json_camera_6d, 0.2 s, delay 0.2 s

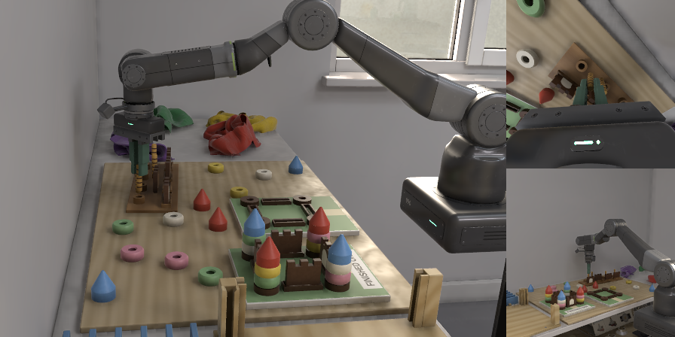R -252 1 1363, -4 95 30, -82 -21 53, 12. Base. Camera 1339, 4 -95 -31
{"arm": {"position": [-0.252, 0.001, 1.363], "rotation": [-0.570, 0.227, -0.790, -0.821, -0.208, 0.532], "gripper": 0.012}, "base": [0.000, 0.000, 0.000]}

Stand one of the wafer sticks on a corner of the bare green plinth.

{"arm": {"position": [-0.199, -0.043, 1.321], "rotation": [-0.570, 0.226, -0.790, -0.821, -0.209, 0.532], "gripper": 0.011}, "base": [0.000, 0.000, 0.000]}
